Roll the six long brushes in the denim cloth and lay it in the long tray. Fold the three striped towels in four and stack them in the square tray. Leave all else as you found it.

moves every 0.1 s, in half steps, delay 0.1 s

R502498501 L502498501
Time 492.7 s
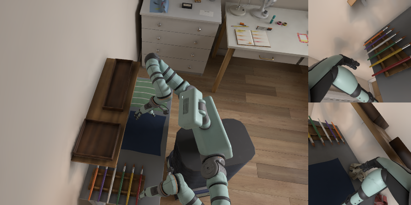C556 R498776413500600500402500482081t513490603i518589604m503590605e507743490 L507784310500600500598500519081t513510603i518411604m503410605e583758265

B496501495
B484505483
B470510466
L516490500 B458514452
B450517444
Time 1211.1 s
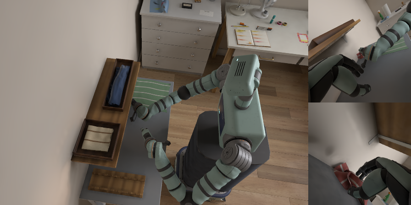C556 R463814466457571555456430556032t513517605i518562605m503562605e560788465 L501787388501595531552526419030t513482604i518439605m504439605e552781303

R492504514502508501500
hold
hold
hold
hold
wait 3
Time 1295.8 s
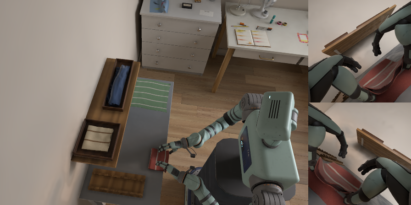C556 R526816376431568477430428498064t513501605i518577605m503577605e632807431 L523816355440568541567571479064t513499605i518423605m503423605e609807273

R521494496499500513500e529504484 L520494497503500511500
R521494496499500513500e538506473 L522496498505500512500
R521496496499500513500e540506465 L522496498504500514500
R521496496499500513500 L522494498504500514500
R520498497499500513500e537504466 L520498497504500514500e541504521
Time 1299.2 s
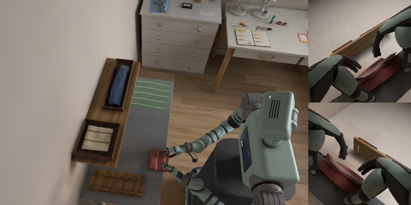C556 R531824375418552476447415498064t513501605i518577605m503578605e640808426 L528824356427552545550585484064t513499605i518423605m503422605e619809277

R490496501 L490496501
R492496502 L491496500
R492496502 L491496500
R493492501 L493494501
R496488500 L496488503
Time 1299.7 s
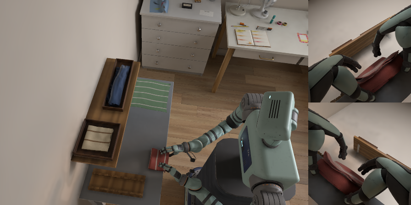C556 R528823376418552476447415498064t513501605i518577605m503578605e637809426 L525824356427552545550585484064t513499605i518423605m503422605e617809278

R498486499 L499486502
R500486500 L500486500
R502486501 L501486498
R502486501 L501486498
R500486500 L501486498
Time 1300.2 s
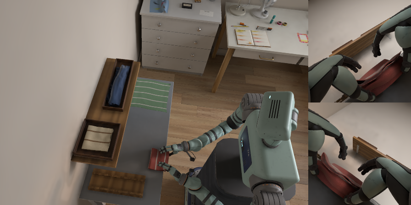C556 R527820376418552476447415498064t513501605i518577605m503578605e638809425 L524821356427552545550585484064t513499605i518423605m503422605e618809279

R501486498 L503486499
R503486499 L502486501
R502486501 L502486501
R502486501 L502486501
R501484498 L500486500e501500503
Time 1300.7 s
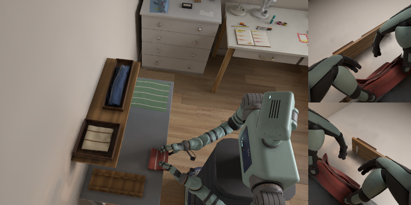C556 R527817376418552476447415498064t513501605i518577605m503578605e639809423 L525818356427552545550585484064t513499605i518423605m503422605e620809281

R500486500e498500499 L500484500e498500499
R498486499e495500504 L498484499e498500499
R498486499 L498486499e497500501
R497486501 L497486501e496500500
R495488502e494500503 L496486503e493500501
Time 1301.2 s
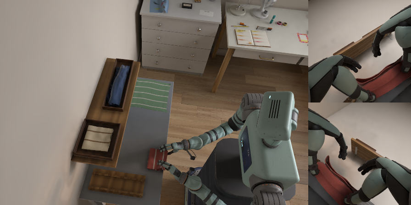C556 R526814376418552476447415498064t513501605i518577605m503578605e639809422 L524814356427552545550585484064t513499605i518423605m503422605e620809281

R495488502e490500506 L495488502e491500500
R497490501 L497492501
hold
hold
hold
hold
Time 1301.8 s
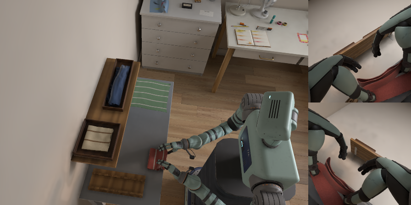C556 R525813376418552476447415498064t513501605i518577605m503578605e638809422 L523813356427552545550585484064t513499605i518423605m503422605e618809281

R503498499
R511500497 L510498499
R521502496 L523500496
R529502498 L528502495
R531504497 L530504496
R529506498500500509500 L528508495502500508500
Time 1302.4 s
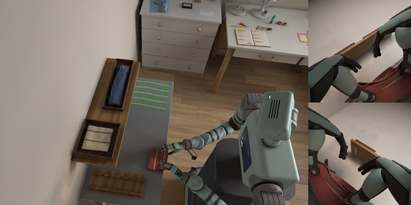C556 R529814375418552476447415498064t513501605i518577605m503578605e641809423 L526814356427552545550585484064t513499605i518423605m503422605e621809280

R527508497501500519500 L526508494505500516500
R524510497501500523500 L525510496506500522500
R522510498498500524500 L523510496509500525500
R520512497497498526500 L520512497509502525500
R517516498499498527500 L516516495509502525500
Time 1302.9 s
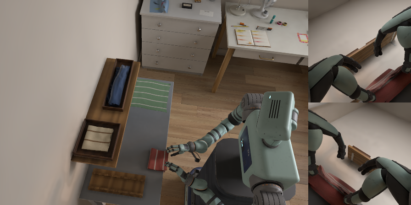C556 R536816375411538476461408499064t513501605i518577605m503578605e640807431 L533816354420538547537592488064t513499605i518423605m503422605e618808272

R513520501499500527500 L514520496510500524500
R511522501498500524500 L510522499508500523500
R509522500499500522500 L507522499506500522500
R507518499500500521500 L505518498505500519500
R503508499 L504510497503500511500
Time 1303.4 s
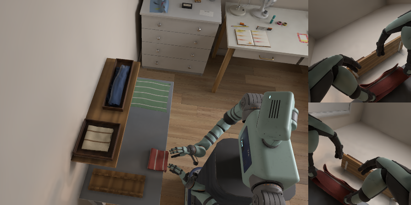C556 R539822375404515476484401500064t513501605i518577605m503578605e633807431 L536822354414515549515599495064t513499605i518423605m503422605e612808274

R503502499
R503498499500500500500
hold
Rt500502500i500496500m500497500 Lt500499499i500505500m500503500
R497494501500500491500t500504500i500494500m500495500 L500494500498500492500t500493499i500507500m500505500
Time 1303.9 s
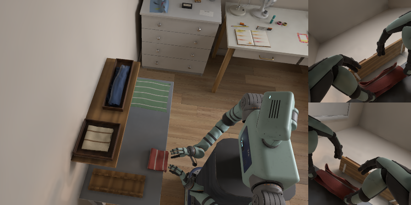C556 R539823375404510475489401499064t513501605i518577605m503578605e631808430 L536823354414510550510599497064t513499605i518423605m503422605e611808276

R497492501500500484500t500504500i500494500 L497492501495500484500t500491499
R497492501500500479500t500504500i500494500m500495500 L496490503493500480500t500495500i500505500m500505500
R496490500501500478500t500504500m500495500 L497490501493500480500i500501500m500502500
R496490500501500478500t500504500 L497490501494500478500t500495500i500505500m500502500
R496492500501500478500t500504500e527500497 L496492503494500478500t500498500i500501500m500502500e524502497
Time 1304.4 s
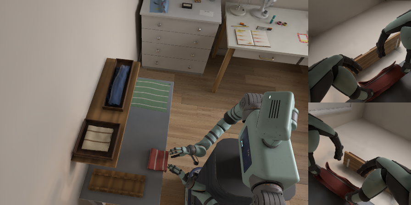C556 R538822375406525475475403499052t513506605i518569605m503571605e635807432 L535822354416525549524597492050t513492604i518430605m503429605e613807272

R496490500501500478500t500502500i500498500e528502490 L496492503494500478500t500496500i500503500
R498490499501500478500t500507500i500495500m500497500e525502489 L495490502494500478500t500501500i500499500m500502500
R497492498501500478500t500501500i500499500m500499500 L495490502493500480500
R494492499501502478500i500501500m500501500 L497492501493500480500
R495492502501502478500i500503500m500501500 L495492502494500478500
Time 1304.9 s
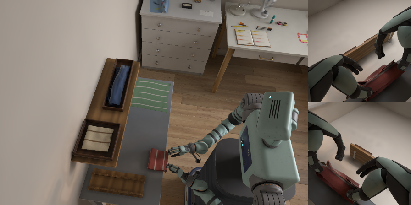C556 R537821375414545476454411498042t513512605i518566605m503567605e642807430 L534821355424545547543589486046t513489604i518432605m503431605e620808273

R495490502501500478500e532506451 L495492502492498477500e546506544
R496490500503500479500e520504461 L496490500493498480500e532504536
R495490502502500480500e500502488 L495490502494500483500e500502509
R488494500e484502507 L489492503e478500495
R482496499e476502510 L482496504497502496500e475500495
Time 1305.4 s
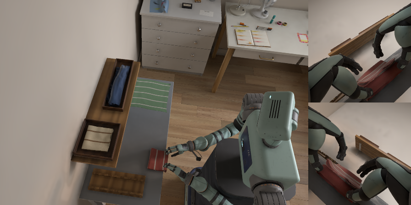C556 R535820375425561476437422498046t513510605i518568605m503568605e647809421 L532820355434561543560578481046t513490604i518432605m503431605e628809280

R478496502501500498500e476502507 L480496503e475500500
R480496503 L480494503
R482492504 L480494503
R483490502 L483492502
R487486502 L487486502
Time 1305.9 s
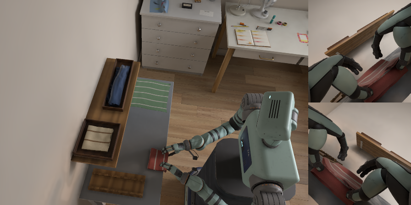C556 R530819375426563476436424498046t513510605i518568605m503568605e641809423 L527819356435563543561577480046t513490604i518432605m503431605e621809280

R492482502 L493480501
R493480501 L493480501
R493482501 L493482501
R496488500
L500494500
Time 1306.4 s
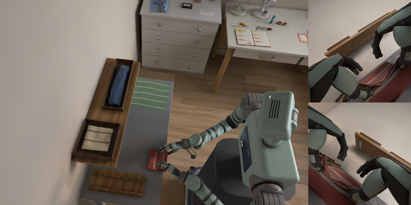C556 R526816376426563476435424498046t513510605i518568605m503568605e636809426 L524816356435563543561577480046t513490604i518432605m503431605e616809278

R503496499
hold
hold
hold
R503496502500500509500 L503496499502498508500
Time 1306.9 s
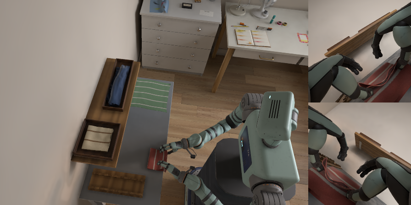C556 R526815376426563476436424498046t513510605i518568605m503568605e636809426 L523815356435563543561577480046t513490604i518432605m503431605e615809278

R504492500498500520500 L505492498506498517500
R507494499500500521500e545506411 L508494498505500519500e562506566
R509502500502500517500e511500488 L508502498505500516500e505500498
R507502499501500519500 L506502497504500518500
R504496500499500522500 L504496497506500522500
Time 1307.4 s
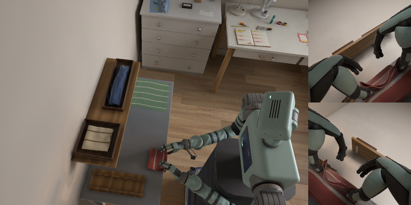C556 R527815376419553476446416498046t513510605i518568605m503568605e642810417 L524815356428553545552584484046t513490604i518432605m503431605e623810285

R504494500497500521500 L505496498509500521500
R507494499497500521500 L507494499509502521500
R509496500499500522500 L508494498507502520500
R509498500499500522500 L508496498507500520500
R504496500499498522500 L505498498507500520500
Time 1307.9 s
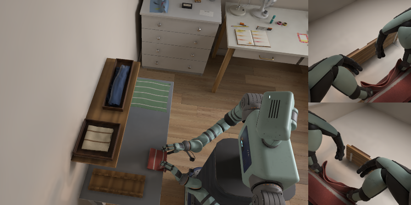C556 R528814376409533476466406499046t513510605i518568605m503568605e633807431 L526814355419533548532594490046t513490604i518432605m503431605e611807274

R503498499500498521500 L503498499505500519500
R500498500499500518500 L500498500505500516500
R497496501499500513500 L497498501504500514500
R493496501499500506500 L491496500502500508500
R490496501 L488496500
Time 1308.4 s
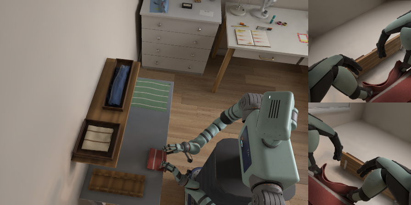C556 R528813376405518475481402499046t513510605i518568605m503568605e628807432 L525814356415518549518598494046t513490604i518432605m503431605e606807275

R492498502 L493496501
R497498501
hold
hold
R500496500500500491500 L497498501496500491500
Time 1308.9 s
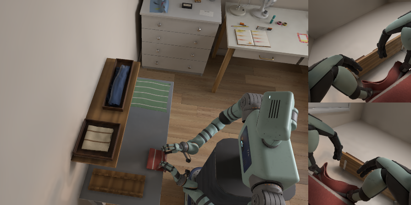C556 R526813377405517475482402500046t513510605i518568605m503568605e626807432 L523813356415517549517598495046t513490604i518432605m503431605e605807275

R496496500502500480500 L495496502495500481500
R494496499502500476500 L495496502493500476500
R494496499501500473500 L496496503491500475500
R496496500501500473500e532510472 L496496503491500475500
R496496500501500473500 L495496502491500475500
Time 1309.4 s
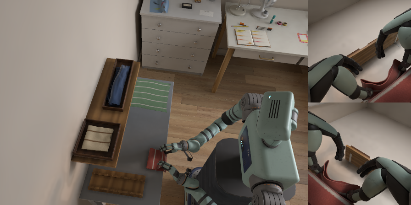C556 R525814376410536476463407499046t513510605i518568605m503568605e630807431 L522814356420536548535593488046t513490604i518432605m503431605e608807275

R495498502501502473500e533510445 L493498501491498475500
R493496501501502473500e529508436 L496496500493498476500e545510548
R496494500501500478500 L497494501494500478500
R497494498502498480500e484498516 L496494503493502480500
R494498499501500478500 L494498503491500479500
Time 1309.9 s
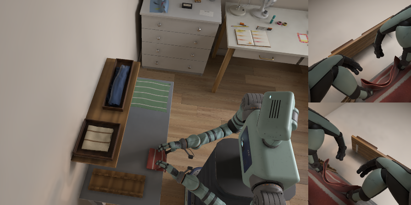C556 R523814377421556476442418499046t513510605i518568605m503568605e638810419 L521814357431556545555582483046t513490604i518432605m503431605e618810283

R494502499501500473500 L494502503490500476500
R496502500502500471500 L495500502491500475500
R496500500503500474500 L496500503493500476500
R498498499502500480500 L499500502495500481500
hold
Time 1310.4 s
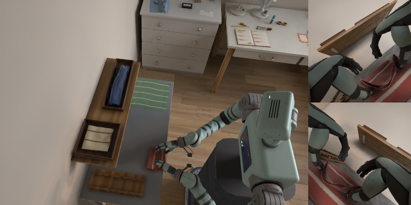C556 R521815376436573477425434497046t513510605i518568605m503568605e626807432 L519815357444573539571566477046t513490604i518432605m503431605e604806275

L501496498499500497500
hold
R500498500
R500498500
Rt500505500i500495500m500495500 Lt500495500i500505500m500505500
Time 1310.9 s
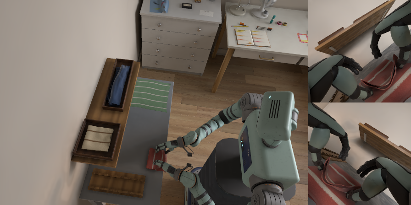C556 R522815376438575477424436497046t513510605i518568605m503568605e625806433 L519815357446575539573564477046t513490604i518432605m503431605e601805274

hold
Rt500505500i500495500m500495500 L504498500t500495500i500505500m500505500
Rt500505500i500495500m500495500 Lt500496500i500505500m500505500
Rt500505500i500495500m500495500 Lt499496500m500505500
Ri500495500m500495500 Li500504500m500505500
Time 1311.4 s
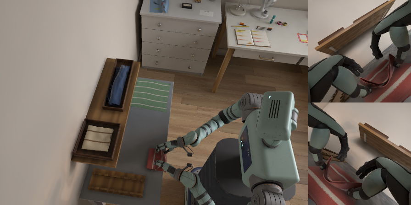C556 R522815376438575477424436497032t513516605i518561605m503561605e625806433 L519815357446575539573564477033t513484604i518439605m503438605e602805274

Rt500505500i500495500m500495500 Lt500496500i500504500m500505500
Rt500505500i500495500m500495500 Lt500496500i500504500m500505500
Rt500505500i500495500m500495500 Lt500496500i500504500m500505500
Rt500505500i500495500m500495500 Lt500496500i500504500m500505500
Rt500505500i500495500m500495500 Lt500496500i500504500m500505500
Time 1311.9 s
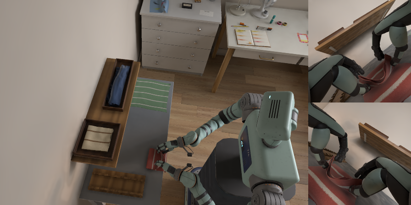C556 R522815376438575477424436497020t513522605i518555605m503554605e625806433 L519815357446575539573564477023t513480604i518444605m503445605e602805274

Rt500505500i500495500m500495500 Lt500496500i500504500m500505500
Rt500505500i500495500m500494500 Lt500496500i500504500m500505500
Rt500506500i500495500m500494500 Lt500496500i500504500m500505500
Rt499506500i500495500m500494500 Lt500496500i500504500m500505500
Rt499506500i500495500m500494500 Lt500496500i500504500m500505500
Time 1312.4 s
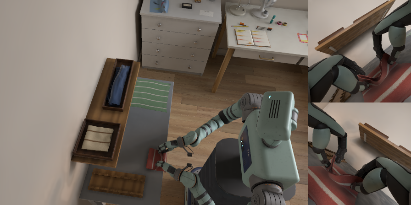C556 R522815376438575477424436497005t513529605i518548606m503546606e625806433 L519815357446575539573564477011t513474604i518450605m503452605e602805274

Rt500506500i500494500m500494500 Lt500496500i500504500m500505500
Rt500507499i500494499m500494499 Lt500496500i500504500m500506500
Rt500509499i500493498 Lt500495500i500505500m500506500
Rt500509498i499495499 Lt500495500i500505500
Rt501516495i499492497m501493497 Lt500495500i500505500
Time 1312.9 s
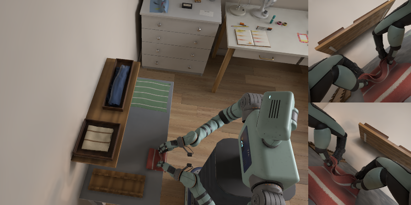C556 R522815376438575477424436497000t513531606i519543606m503543607e625806433 L519815357446575539573564477000t513470605i518455606m503459606e602805274

Rt502524492i498486494m501490495 Lt500493500i500506499
Rt502526491i498486494m501489495 Lt500494499i499503499m500503499
Lt500488496i499508497m501505497
Lt501481493i498512495m501507496
Lt502478491i498515494m501508495
R503498499i497487494
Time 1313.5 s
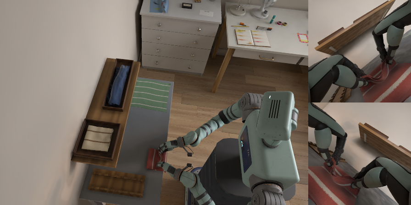C556 R522815376438575477424436497000t513531606i519541605m501542607e625806433 L519815357446575539573564477000t513469606i519457606m503460606e602805274

R504498500t502526491 L503498499
R507498499 L505498498
R505500498 L505498498
R505500498 L504500500
L504500500
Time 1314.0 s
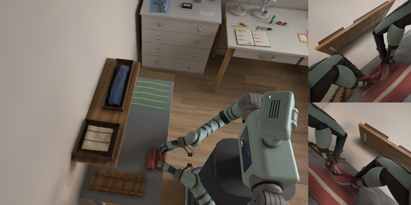C556 R522816376438575477424435497000t513533606i518543606m501542607e625806433 L520816357446575539573564477000t511469606i515457606m502461606e602806274

R504500500 L507500499
R507500499
L505498498
R505498498 L505498498
R505498498 L504500500
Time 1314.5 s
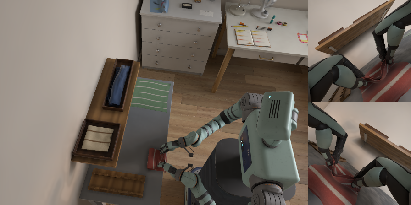C556 R523816376438575477424436497000t513533606i518543606m501541607e627807432 L521816357446575539573564477000t511469606i515457606m502461606e603806274

R505500498 L504500500
R504500500 L505498498
R504498500 L505498498
R505498498 L505500498
R505500498 L504500500
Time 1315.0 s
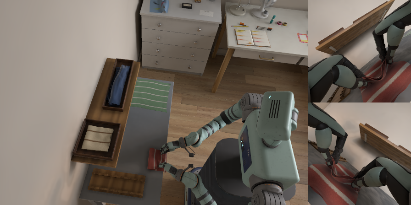C556 R524817376438575477424436497000t513533606i518543606m501541607e628807432 L522817357446575539573564477000t511469606i515457606m502461606e604806274

L504498500
hold
hold
hold
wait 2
R499486502499500497500 L497486498500502500500
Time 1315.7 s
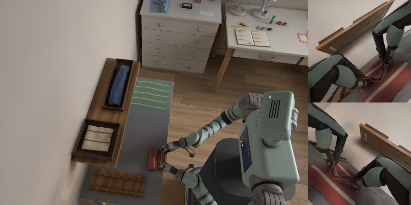C556 R525817376438575477424436497000t513533606i518543606m501541607e628807432 L522817357446575539573564477000t511469606i515457606m502461606e605806274

R494472503 L491474500499502497500
R489464503500502496500e470494513 L487464499498502495500
R485460503501502494500 L482460499498502495500
R479460504500502491500 L477458501498502492500
R474460506500502488500 L474460502497500489500
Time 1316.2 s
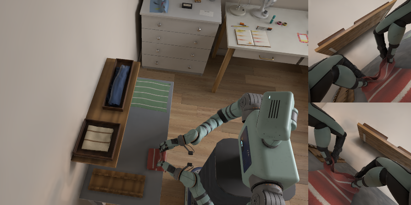C556 R522810377441578478421439498000t513533606i518543606m501541607e622806434 L518810357450577539575561475000t511469606i515457606m502461606e598804272

R471464507500500488500 L471462502495500488500
R469466506501500489500 L470466501495500488500
R466470504502500488500 L467470502495500488500e444472506
R463474505502500485500 L464474503495500488500
R460480505499500486500 L460480503496500486500
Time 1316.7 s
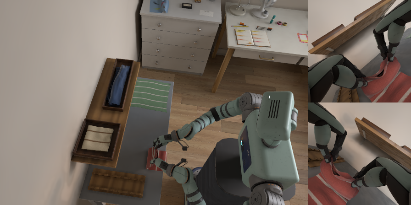C556 R513801378451584478414449498000t513533606i518543606m501541607e609802435 L510801357459584536581551472000t511469606i515457606m502461606e584798273

R459488507499500486500e446474502 L458486506496500486500
R457494508502500485500 L458494506494500485500
R457498508502500485500 L458498506494500485500
R460504505501500487500 L459504505496500486500
R460510505500500488500 L461512504495500488500
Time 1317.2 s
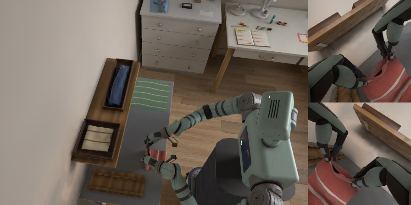C556 R501800380463590478408462498000t513533606i518543606m501541607e595795434 L498801359472591532588538470000t511469606i515457606m502461606e571791278

R463516505500500488500 L463516505497500489500
R465520506500500488500 L463518505497500489500
R465522506501502489500 L466522504496500491500
R468522505501502489500 L466524504496498491500
R469524503500500491500 L468524505496498491500
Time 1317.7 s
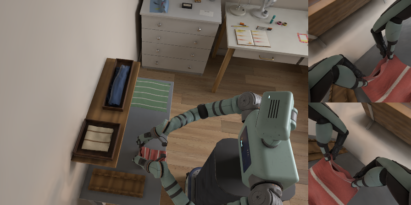C556 R491807382474594479404473498000t513533606i518543606m501541607e586790432 L487807360482594528591527469000t511469606i515457606m502460606e564785283

R470524504499500493500 L470524504497500494500
R475522504501500494500 L476522503498500495500
R482516504500500496500 L483516502498500495500
R490506501501500498500 L492506502
L498498499
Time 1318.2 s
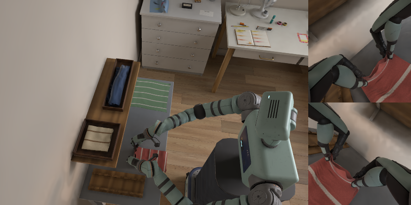C556 R483813383480596479402479498000t513533606i518544606m501541607e580785429 L480814361488596526593520468000t511469606i515457606m502461606e559781288

R503496499500500500500
hold
hold
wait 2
R497498501 L497498501
R493496501500498500500 L495498502
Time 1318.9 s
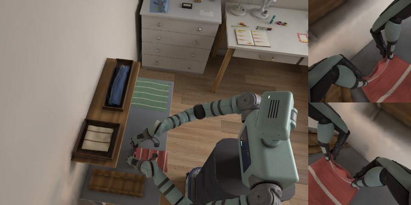C556 R483813383480596479402479498000t513533606i518544606m501541607e580785429 L480814361488596526593520468000t511469606i515457606m502460606e559780289

R490496501 L493496501500498500500
R492496502 L493494501
R497496501 L495496502
R500496500
hold
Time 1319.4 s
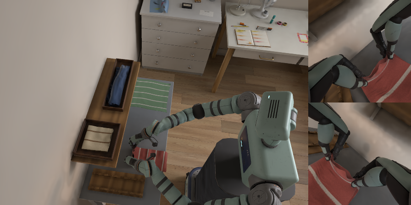C556 R481813383480596478402479497000t513533606i518544606m501541607e578784428 L478814361488596526593520469000t511469606i515457606m502460606e558779290

hold
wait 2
R500502500501500498500 L500500500499500497500
R497506501500500496500 L497506501
R495508502499500493500 L496508500498500495500
R495508502499500493500 L496508500497500494500
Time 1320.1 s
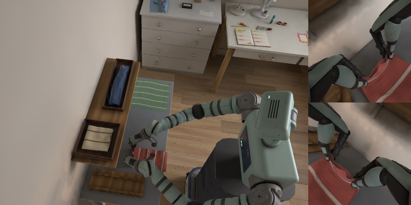C556 R480815383483596478402482497000t513533606i518544606m501541607e577783427 L477815362489596525593519469000t511469606i515457606m502460606e557779291

R496508500501500494500 L496508500497500494500
R497508501502500492500 L496510500498498492500
R499510502501500489500 L498510499497498489500
R502510501500500488500 L502508501497500489500
R505504498500500491500 L507504499498500492500
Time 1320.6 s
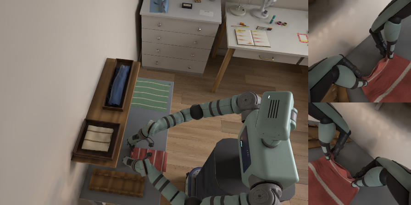C556 R479819383492597479400491497000t513533606i518544606m501541607e573780425 L476819362499597523595508469000t511469606i515457606m502460606e555775296

R513502498501500494500 L513500498498500495500
R515500497500500496500 L514500496497500496500
R515500497500500496500 L515498497497500496500
R515500497500500496500 L515498497
R514500499 L514498496499500497500
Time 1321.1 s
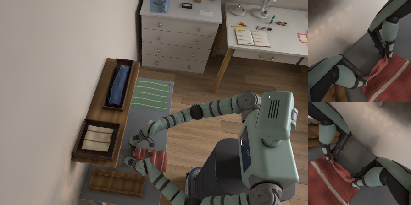C556 R482819383496598479400495497000t513533606i518544606m501541607e574780425 L479819361502598521595504469000t511469606i515457606m502460606e555776296

R512500500501500498500
L505496498
hold
hold
R502488501500500504500 L502486501502500505500
